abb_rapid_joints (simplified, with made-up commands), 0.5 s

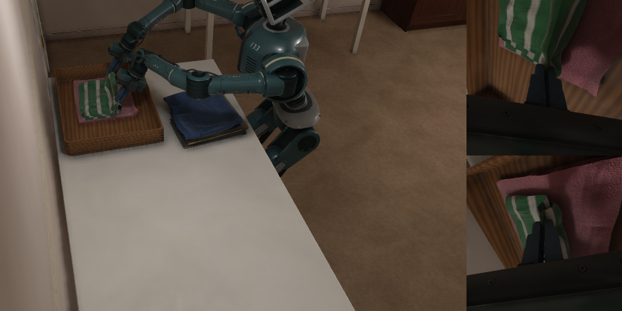R joints 99 36 -109 79 -103 52 -46, 659 -206 868, 54 6 -84, -83 -10 -55, 4. L joints 92 5 -98 65 64 -72 -16, 636 -3 863, 53 6 -84, -84 -10 -53, 3. Torso joints 290. Base. Camera 617 1720 2097, -20 -72 -66, -98 20 7
T_ROB_R: MoveAbsJ [99.4,35.8,-109.4,79.0,-103.0,52.2,-45.7], v10, fine, tool0;
T_ROB_R: g_MoveTo 3.7;
T_ROB_L: MoveAbsJ [91.8,4.5,-98.3,65.2,64.0,-72.1,-16.0], v10, fine, tool0;
T_ROB_L: g_MoveTo 3.2;
Set_torso [289.6];
Set_base [0.0,0.0,0.0];

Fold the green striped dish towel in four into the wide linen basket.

T_ROB_R: MoveAbsJ [97.2,35.5,-109.7,78.1,-99.5,54.4,-48.2], v80, fine, tool0;
T_ROB_R: g_MoveTo 5.4;
T_ROB_L: MoveAbsJ [89.2,3.8,-98.1,64.1,67.0,-73.1,-17.4], v80, fine, tool0;
T_ROB_L: g_MoveTo 0.0;
Set_torso [290.6];
Set_base [0.1,0.1,0.0];
